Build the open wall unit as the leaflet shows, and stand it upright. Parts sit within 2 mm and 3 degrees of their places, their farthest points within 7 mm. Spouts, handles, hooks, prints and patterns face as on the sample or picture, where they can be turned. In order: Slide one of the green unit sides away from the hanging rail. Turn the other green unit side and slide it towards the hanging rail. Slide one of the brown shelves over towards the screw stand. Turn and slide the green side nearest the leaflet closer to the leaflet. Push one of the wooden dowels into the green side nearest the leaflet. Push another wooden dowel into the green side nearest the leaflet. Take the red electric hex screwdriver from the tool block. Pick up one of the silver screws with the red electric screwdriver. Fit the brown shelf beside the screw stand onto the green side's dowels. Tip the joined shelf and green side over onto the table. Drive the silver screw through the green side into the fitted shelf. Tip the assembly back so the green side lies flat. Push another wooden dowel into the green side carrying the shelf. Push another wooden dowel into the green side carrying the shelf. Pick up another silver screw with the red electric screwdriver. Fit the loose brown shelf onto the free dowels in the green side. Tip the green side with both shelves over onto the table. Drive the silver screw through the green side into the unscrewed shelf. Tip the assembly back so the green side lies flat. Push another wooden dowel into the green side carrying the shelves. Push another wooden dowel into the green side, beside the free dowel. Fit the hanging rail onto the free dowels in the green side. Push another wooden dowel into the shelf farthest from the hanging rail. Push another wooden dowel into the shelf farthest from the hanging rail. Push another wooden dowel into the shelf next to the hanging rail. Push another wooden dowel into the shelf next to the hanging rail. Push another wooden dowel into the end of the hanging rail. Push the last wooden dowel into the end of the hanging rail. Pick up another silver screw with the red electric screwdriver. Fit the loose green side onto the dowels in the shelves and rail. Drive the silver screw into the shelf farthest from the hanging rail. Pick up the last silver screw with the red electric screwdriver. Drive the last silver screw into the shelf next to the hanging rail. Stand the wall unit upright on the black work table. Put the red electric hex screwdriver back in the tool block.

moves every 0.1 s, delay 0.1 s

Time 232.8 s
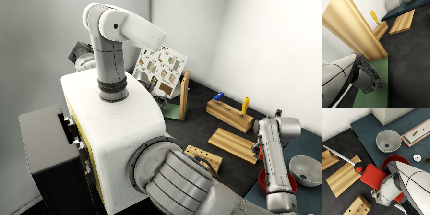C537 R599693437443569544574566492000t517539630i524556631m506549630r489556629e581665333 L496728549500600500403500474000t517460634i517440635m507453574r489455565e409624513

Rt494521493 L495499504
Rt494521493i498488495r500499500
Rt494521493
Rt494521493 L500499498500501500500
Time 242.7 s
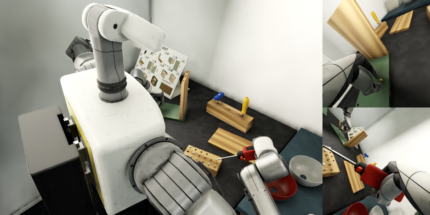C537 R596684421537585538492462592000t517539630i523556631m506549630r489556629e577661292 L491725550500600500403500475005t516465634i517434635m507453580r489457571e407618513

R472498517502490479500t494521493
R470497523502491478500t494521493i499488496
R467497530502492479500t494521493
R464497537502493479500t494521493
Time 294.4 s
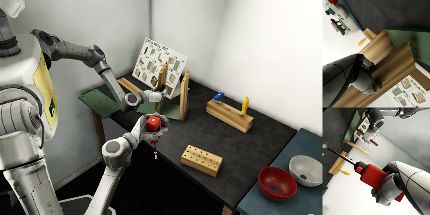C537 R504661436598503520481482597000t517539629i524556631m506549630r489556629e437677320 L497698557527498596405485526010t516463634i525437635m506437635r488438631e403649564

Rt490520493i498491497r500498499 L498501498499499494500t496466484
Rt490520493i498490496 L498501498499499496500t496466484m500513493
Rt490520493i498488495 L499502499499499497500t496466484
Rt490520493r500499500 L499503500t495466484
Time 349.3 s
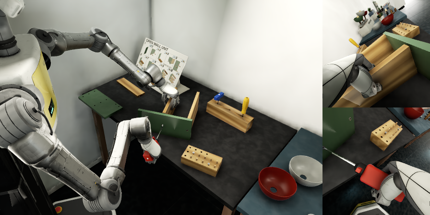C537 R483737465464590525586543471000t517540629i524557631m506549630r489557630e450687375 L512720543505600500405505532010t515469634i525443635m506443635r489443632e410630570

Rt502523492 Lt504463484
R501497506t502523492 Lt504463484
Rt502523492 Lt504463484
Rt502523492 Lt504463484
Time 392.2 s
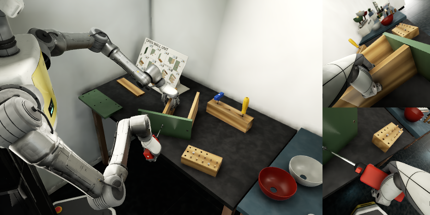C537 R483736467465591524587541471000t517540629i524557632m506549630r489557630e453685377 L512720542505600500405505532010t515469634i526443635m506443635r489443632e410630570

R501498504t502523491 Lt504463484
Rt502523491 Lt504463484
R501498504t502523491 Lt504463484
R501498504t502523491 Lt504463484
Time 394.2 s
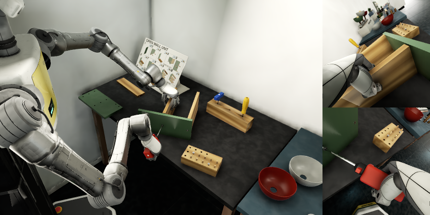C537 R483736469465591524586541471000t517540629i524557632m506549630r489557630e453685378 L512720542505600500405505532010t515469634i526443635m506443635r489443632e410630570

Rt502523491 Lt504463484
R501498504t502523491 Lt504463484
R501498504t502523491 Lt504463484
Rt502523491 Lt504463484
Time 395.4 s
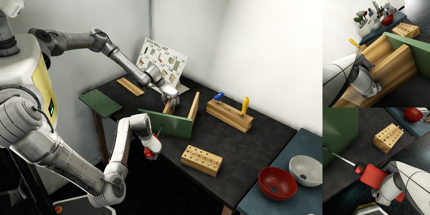C537 R484736469466591524587541471000t517540629i524557632m506549630r489557630e453685379 L512720542505600500405505532010t515469634i525443635m506443635r489443632e410630570

R501497504t502523491 Lt504463484
Rt502523491 Lt504463484
R501498504t502523491 Lt504463484
R502498504t502523491 Lt504463484
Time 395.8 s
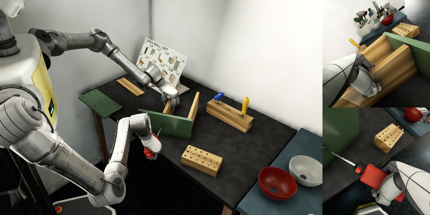C537 R484736469466591524587541471000t517540629i524557632m506549630r489557630e453685379 L512720542505600500405505532010t515469634i525443635m506443635r489443632e410630570

Rt502523491 Lt504463484
R501497504t502523491 Lt504463484
Rt502523491 Lt504463484
R501497504t502523491 Lt504463484
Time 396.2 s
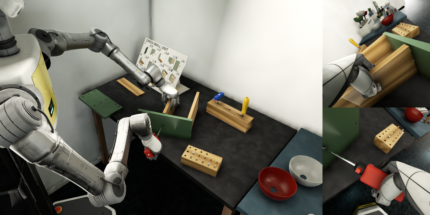C537 R484736470466591524587540471000t517540629i524557632m506549630r489557630e453685380 L512720542505600500405505532010t515469634i525443635m506443635r489443632e410630570

Rt502523491 Lt504463484
R501498505t502523491 Lt504463484
Rt502523491 Lt504463484
R501497504t501523492 Lt504463484
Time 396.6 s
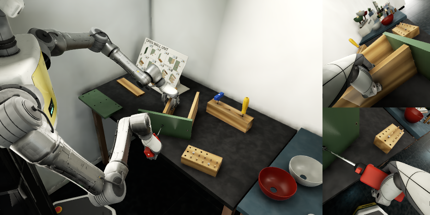C537 R484736470466591524587540470000t517540629i524557632m506549630r489557630e453685380 L512720542505600500405505532010t515469634i525443635m506443635r489443632e410630570

Rt501522492 Lt504463484
Rt502523491 Lt504463484
Rt502524491r500499500 Lt504463484
Rt502523491 Lt504463484
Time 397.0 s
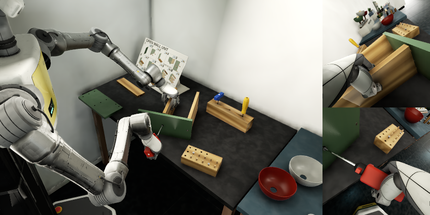C537 R484736470466591524587540470000t517540630i524557632m506549630r489557630e453685380 L512720542505600500405505532010t515469634i525443635m506443635r489443632e410630570

Rt502523491 Lt504463484
Rt502523491r500498499 Lt504463484
Rt502523491 Lt504463484
Rt502523491 Lt504463484
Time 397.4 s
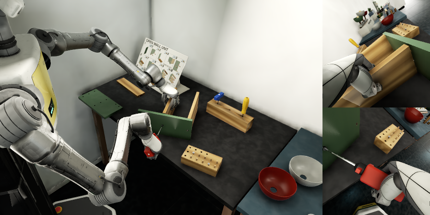C537 R484736470466591524587540470000t517540630i524557632m506549630r489557630e453685380 L512720542505600500405505532010t515469634i525443635m506443635r489443632e410630570

Rt502523491r500499500 Lt504463484
Rt502523491 Lt504463484
Rt502523491 Lt504463484
Rt502523491 Lt504463484
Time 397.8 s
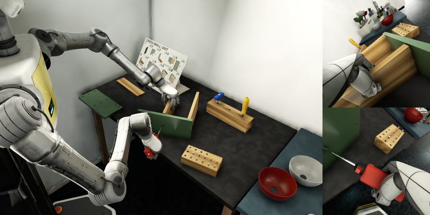C537 R484736470466591524587540470000t517540629i524557632m506549630r489557630e453685380 L512720542505600500405505532010t515469634i525443635m506443635r489443632e410630570

Rt502523491 Lt504463484
Rt502523491 Lt504463484
Rt502523491 Lt504463484
Rt502523491 Lt504463484
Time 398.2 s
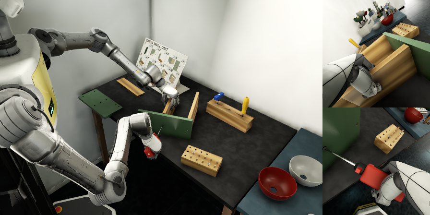C537 R484736470466591524587540470000t517540629i524557632m506549630r489557630e453685381 L512720542505600500405505532010t515469634i525443635m506443635r489443632e410630570

Rt502523491 Lt504463484
Rt502523491 Lt504463484
Rt502523491 Lt504463485
Rt502523491 Lt504463485
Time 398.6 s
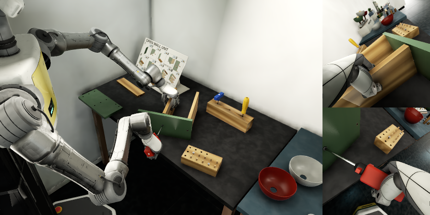C537 R484736470466591524587540470000t517540629i524557632m506549630r489557630e453685381 L512720542505600500405505532010t515469634i525443635m506443635r489443632e410630570

Rt502523491m500500501r500498499 Lt504463484
Rt502523491 Lt504463484
Rt502523491 Lt504463484
Rt502523491m500499499r500499500 Lt504463484
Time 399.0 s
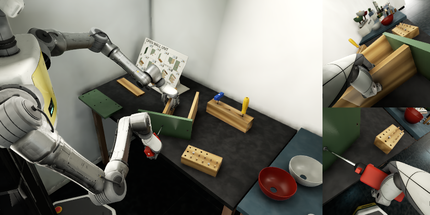C537 R484736471466591523587540470000t517540629i524557632m506549631r489557629e453685381 L512720542505600500405505532010t515469634i526443635m506443635r489443632e410630570

Rt502523491 Lt504463484
Rt502523491 Lt504463485
Rt502523491 Lt504463485
Rt502523491i498489496 Lt504463484
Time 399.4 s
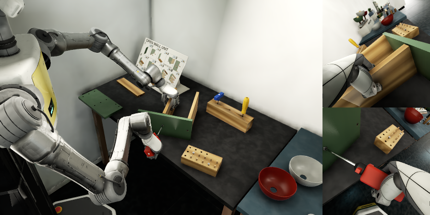C537 R484736471466591523587540470000t517540629i524557632m506549631r489557630e454685381 L512720542505600500405505532010t515469634i526443635m506443635r489443632e410630570

Rt502523491 Lt504463484
Rt502523491 Lt504463484
Rt502523491 Lt504463485
Rt502523491 Lt504463485
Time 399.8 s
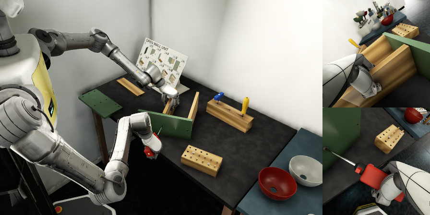C537 R484736471466591523587540470000t517540629i524558632m506549631r489557630e454685381 L512720542505600499405505532010t515469634i526443635m506443635r489443632e410630570

Rt502523491 Lt504463484
R501499502t502523491 Lt504463484
R501499503t502523491 Lt504463484
R501498504t502524491 Lt504463485
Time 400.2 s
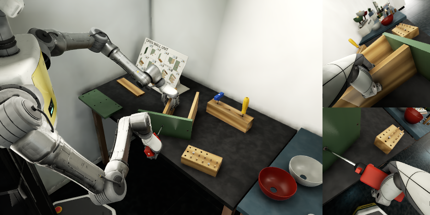C537 R484736471466591523587540470000t517540629i524557632m506549631r489557630e454685381 L512720541505600499405505532010t515469634i526443635m506443635r489443632e410630570

R501498504500499504500t502524491 Lt504463485
Rt502524491 Lt504463484
Rt502524491 Lt504463484
R501498504t502524491 Lt504463484
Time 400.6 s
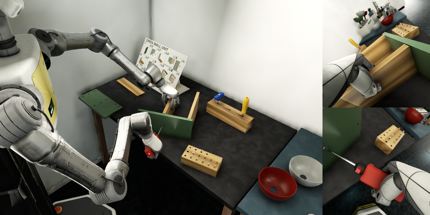C537 R485736471466591523587540471000t517539630i524558632m506549631r489557630e454685381 L512720542505600500405505532010t515469634i526443635m506443635r489443632e410630570

Rt502524491 Lt504463484
Rt502524490 Lt504463484
R500498504t502524490 Lt504463484
Rt502524490 Lt504463484
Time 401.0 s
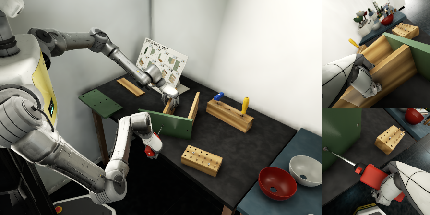C537 R485736471466591523587540471000t517539630i524557632m506549631r489557630e454685382 L512720542505600500405505532010t515469634i526443635m506443635r489443632e410630570

Rt502523491 Lt504463484
Rt502523491 Lt504463484
Rt502523491 Lt504463484
R501498504t502524491 Lt504463484
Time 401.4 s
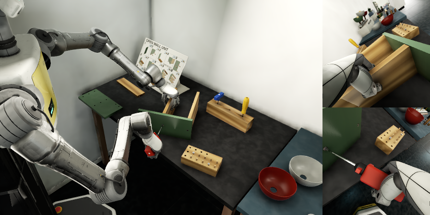C537 R485736471466591523587539471000t517540629i524557632m506549631r489557630e454685382 L512720542505600500405505532010t515469634i526443635m506443635r489443632e410630570

Rt502524491 Lt504463484
Rt502524491 Lt504463484
Rt502524490 Lt504463484
Rt502524490 Lt504463484
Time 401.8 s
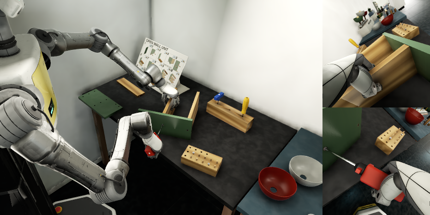C537 R485736472467591523587539471000t517539630i524557632m506549631r489557630e454684382 L512720542505600500405505532010t515469634i526443635m506443635r489443632e410630570

Rt502524490 Lt504463484
Rt502524491 Lt504463484
Rt502523491 Lt504463484
Rt502524491 Lt504463484
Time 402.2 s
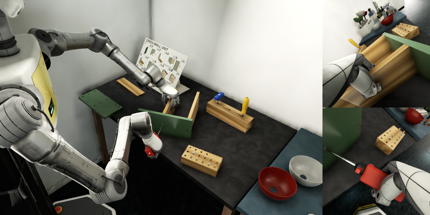C537 R485736472467591523587539471000t517540629i524557632m506549631r489557630e454684382 L512720542505600500405505532010t515469634i526443635m506443635r489443632e410630570

Rt502524490 Lt504463484
Rt502524490 Lt504463484
Rt502524490 Lt504463484
Rt502524490 Lt504463484
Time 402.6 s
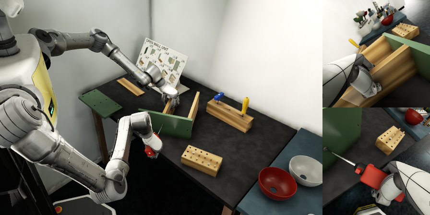C537 R485736472467592523587539471000t517540630i524557632m506549631r489557630e454684382 L512720542505600500405505532010t515469634i525443635m506443635r489443632e410630570

Rt502524490 Lt504463484
Rt502524490 Lt504463484
R500498502500500504500t502524490 L495508496t504463484
R500498501500500503500t502524490 L495506496t504463484
R500498499500500502500t502524491 L496503496t504463484
R499498496499500502500t502524491 L496500496t504463484
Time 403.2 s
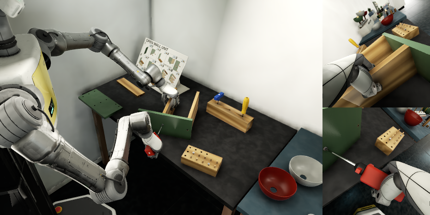C537 R485736472468592523588537471000t517540629i524557632m506549631r489557630e454685382 L512720542505600500405505532010t515469634i526443635m506443635r489443632e410630570

R498498493499500502500t502524491 L496499496t504463484
R497499491t502524490 Lt504463485i495521490r500506497
R496499487501500504500t502524490 Lt504463484
R494499482t502524491 Lt504463484
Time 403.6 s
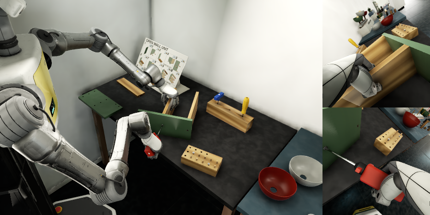C537 R485736470470593521589536471000t517540629i524558632m506549631r489557630e454685381 L511719541504600499405504532010t515468634i525442636m506443635r489443632e409630571

R493500479t502523491m499498499 Lt504463484
R494500479t501522492i498488496m500499500 Lt504463484
R496498488t501522492 L499499500t504463484
Rt501522492 Lt504463484
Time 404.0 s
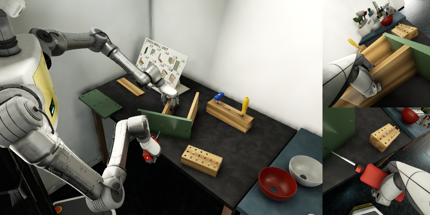C537 R483736463467592521588538471000t517541629i524558632m506549631r489557630e452686374 L511719541504600499405504532010t515468634i525442636m506443635r489443632e409630571

R498499499t501522492i499487495m500499499 Lt504463484
Rt501522492 Lt504463484
R499499499500500499500t501522492 Lt504463484
Rt501522492 Lt504463484
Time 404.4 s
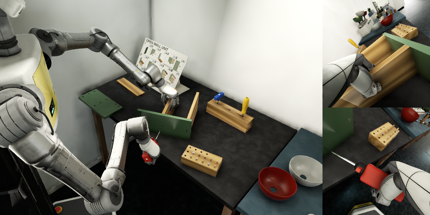C537 R482736462466592522587539471000t517541629i524558632m506549631r489557630e451687373 L511719541504600499405504532010t515468634i525442636m506442635r489443632e409630571

Rt501522492 Lt504463484
Rt501522492 Lt504463484
Rt501522492 Lt504463484
R499498498t501522492 Lt504463484
Rt501522492 Lt504463484
Rt501522492 Lt504463484
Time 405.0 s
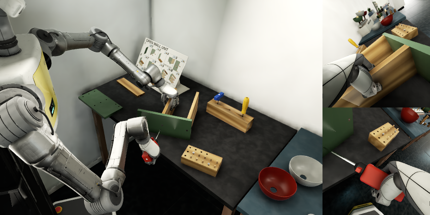C537 R482736462467592522588538471000t517541629i525558632m506549631r489557630e451687373 L511719541504600499405504532010t516468634i525442636m506442635r489443632e409630571

Rt501522492 Lt504463484
Rt501522492 Lt504463484
Rt501522492 Lt504463484
R501498494499502499500t501522492 L499498500501498502500t504463484
R502498488498503499500t501522492r500498499 L500496501503497503500t504463484
R504498480497503499500t501521492e503498490 L502491505508498500500t504463484
